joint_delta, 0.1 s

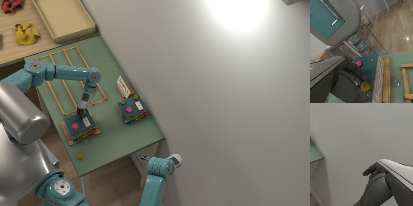R joints 74 83 -51 115 -107 76 -144, 468 -413 334, 0 0 -100, 100 -9 0, 72, tips 15 -12 123, 16 106 124, 6 44 74. L joints 76 23 -87 57 109 -95 -120, 469 165 88, 1 0 -100, 89 46 1, 25, tips 15 -27 124, 24 -67 125, 7 -66 125. Torso joints 333. Base. Camera -103 -664 1665, 47 33 -82, 70 -70 12

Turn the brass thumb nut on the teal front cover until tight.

R500500500501500500500499t500500500i500500500m500500500 L471603531623532654737499t500500500i500500500m500500500 B500500500
